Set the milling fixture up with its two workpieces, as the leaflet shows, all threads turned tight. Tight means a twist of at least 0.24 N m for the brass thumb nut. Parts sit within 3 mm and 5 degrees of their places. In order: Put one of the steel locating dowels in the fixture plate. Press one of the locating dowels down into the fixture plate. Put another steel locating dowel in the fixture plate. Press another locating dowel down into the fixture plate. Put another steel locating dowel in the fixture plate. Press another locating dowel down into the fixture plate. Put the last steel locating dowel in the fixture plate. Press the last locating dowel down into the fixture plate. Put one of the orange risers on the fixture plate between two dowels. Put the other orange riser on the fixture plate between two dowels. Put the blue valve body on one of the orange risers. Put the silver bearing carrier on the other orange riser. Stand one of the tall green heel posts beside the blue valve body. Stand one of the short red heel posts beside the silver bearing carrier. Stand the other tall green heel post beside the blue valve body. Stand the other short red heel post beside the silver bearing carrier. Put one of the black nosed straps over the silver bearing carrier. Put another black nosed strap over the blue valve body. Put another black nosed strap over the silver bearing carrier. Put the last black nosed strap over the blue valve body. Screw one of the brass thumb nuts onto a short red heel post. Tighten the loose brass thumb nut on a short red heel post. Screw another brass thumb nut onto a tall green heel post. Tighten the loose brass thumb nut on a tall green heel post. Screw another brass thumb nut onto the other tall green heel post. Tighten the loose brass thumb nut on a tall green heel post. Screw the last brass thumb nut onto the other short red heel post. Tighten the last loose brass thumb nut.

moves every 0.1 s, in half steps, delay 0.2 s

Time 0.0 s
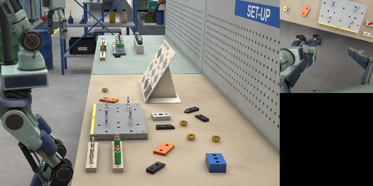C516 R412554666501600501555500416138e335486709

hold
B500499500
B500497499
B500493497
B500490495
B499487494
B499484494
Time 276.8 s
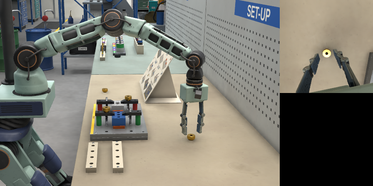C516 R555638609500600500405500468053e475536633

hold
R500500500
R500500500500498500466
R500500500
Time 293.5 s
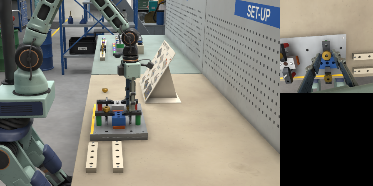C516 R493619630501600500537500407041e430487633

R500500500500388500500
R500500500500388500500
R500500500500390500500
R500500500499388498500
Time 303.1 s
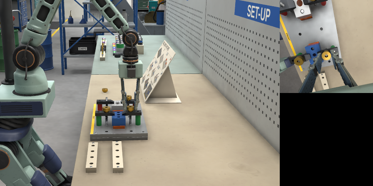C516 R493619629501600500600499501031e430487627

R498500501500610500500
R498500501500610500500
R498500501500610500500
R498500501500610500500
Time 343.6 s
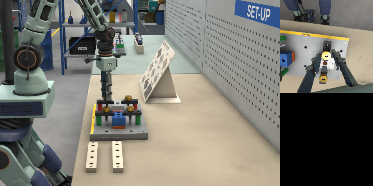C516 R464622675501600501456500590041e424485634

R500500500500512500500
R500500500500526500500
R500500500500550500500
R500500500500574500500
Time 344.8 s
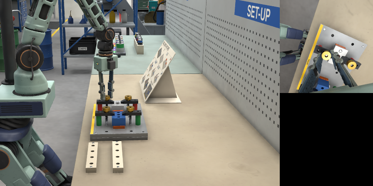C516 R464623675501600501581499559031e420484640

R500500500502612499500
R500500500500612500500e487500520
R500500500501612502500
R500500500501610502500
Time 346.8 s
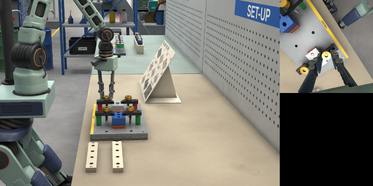C516 R464623675501600500408501538031e410485656

R500500500500562500500
hold
hold
R500500500500500500500
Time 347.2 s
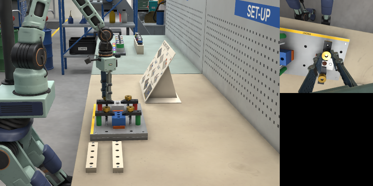C516 R464623675501600501453500588030e407486660

R500500500500498500510
R500500500500488500500
R500500500500476500500
R500500500500452500500
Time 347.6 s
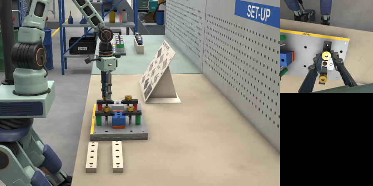C516 R464623675501600501453500588034e407486660

R500500500500430500500
R500500500500412500500
R500500500499402498500
R500500500499398498500
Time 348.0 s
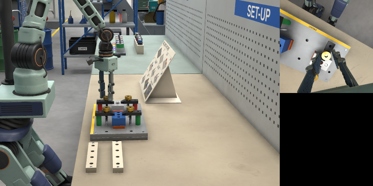C516 R464623675500600501421500561041e409486658

R500498500500396500500
R500498500500394500500
R500500500500396500500
R500500500500396500500
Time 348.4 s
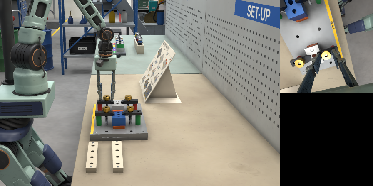C516 R464623675501600501401501487041e411485654

R503500501500394500500
R500500500500396500500
R500500500499394498500
R500500500499396498500
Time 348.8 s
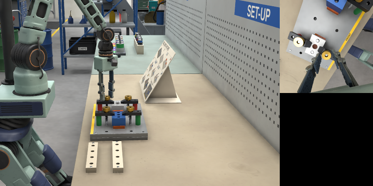C516 R464623675501600501432501427041e414484650

R500500500500396500500
R500500500498398501500
R500500500498396501500
R500500500500396500500
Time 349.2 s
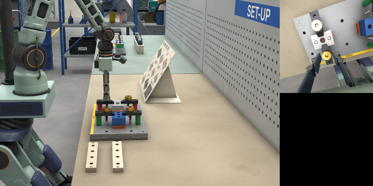C516 R464623675501600501515501401041e416484647

R500500500500396500500
R500500500499396498500
R500500500499396498500
R499500498500396500500
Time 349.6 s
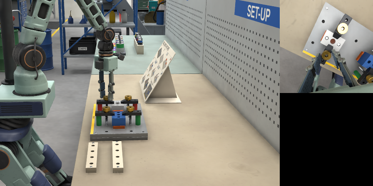C516 R464623675501600501581500441041e418484644

R500500500500402500500e505500496
R500500500500442500500
R500500500500480500500
hold
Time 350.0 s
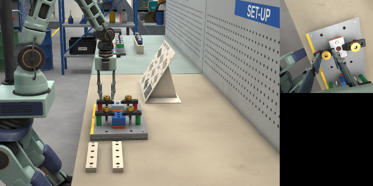C516 R464623675501600501599499510041e419484642

hold
R500500500500512500479
R500500500500526500500
R500500500500544500500
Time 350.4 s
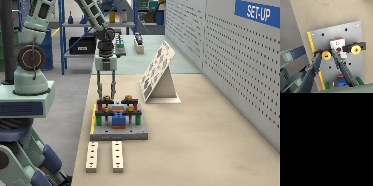C516 R464623675501600501599499513040e419484642

R501500502500564500500
R501500502500582500500
R501500502500592500500
R501500502501596502500
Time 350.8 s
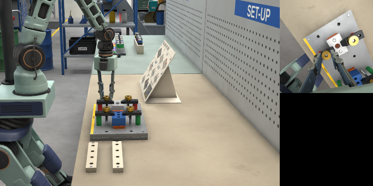C516 R464623675501600501598499482031e418484643

R501500502501596502500
R501500502502598499500
R500500500502598499500
R500500500503596501500
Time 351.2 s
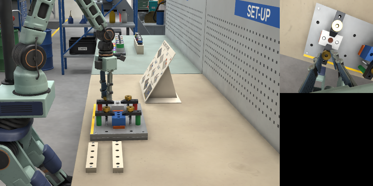C516 R464623675501600500554500416031e417484645

R500500500503598501500
R500500500503598501500
R500500500502596499500
R500500500502584499500
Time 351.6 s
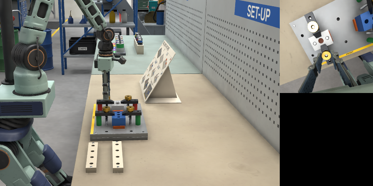C516 R464623675501600500484500401031e415484648

R500500500502572499500
R500500500500494500500
hold
hold
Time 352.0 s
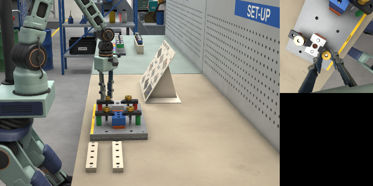C516 R464623675501600501436501423031e414484650

hold
hold
R500500500500514500500
R500500500500524500500
R500500500500522500500
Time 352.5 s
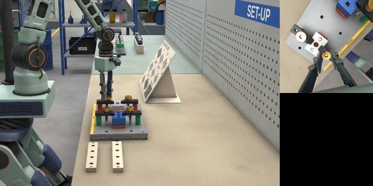C516 R464623675500600500448500415030e414484649

hold
hold
R500500500500504500517
hold
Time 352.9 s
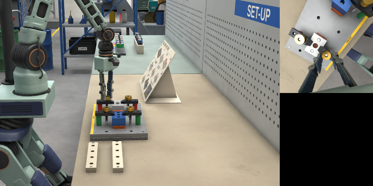C516 R464623675500600500439500420030e414484650

hold
hold
hold
hold
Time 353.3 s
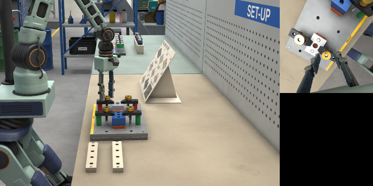C516 R464623675500600500438500421047e414484650

R500478500500500500540
R500454500500500500540
R504434503500500500540
R512426507500500500540
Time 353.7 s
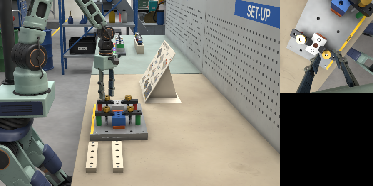C516 R464620675500600500438500421050e413484649

R528424517500500500540
R539428525499500503540
R549440532499500503540
R550454534500500500531
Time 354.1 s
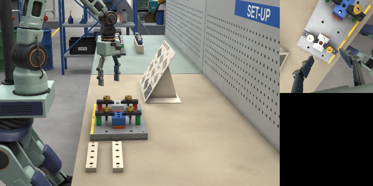C516 R468603678501600501438501421101e407481642

R543464530
R533474522
R519488511500500500500
R507496505
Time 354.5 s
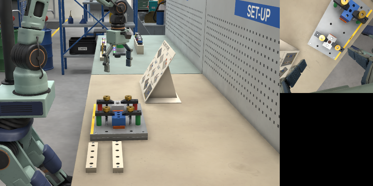C516 R478594684500600500438500421138e410482645

hold
hold
hold
hold
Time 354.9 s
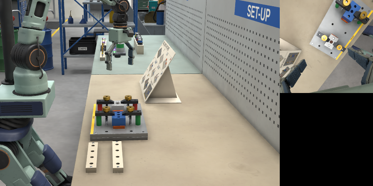C516 R479592685500600500438500421138e411483646

hold
hold
hold
hold
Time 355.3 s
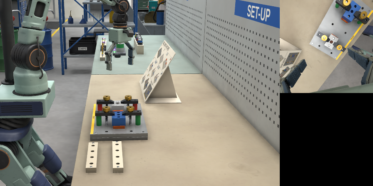C516 R479592685500600500438500421138e411483646

hold
hold
hold
hold
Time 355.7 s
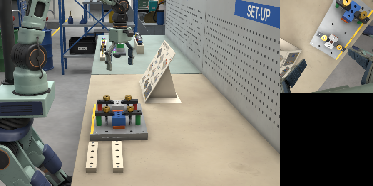C516 R479592685500600500438500421138e411483646

done
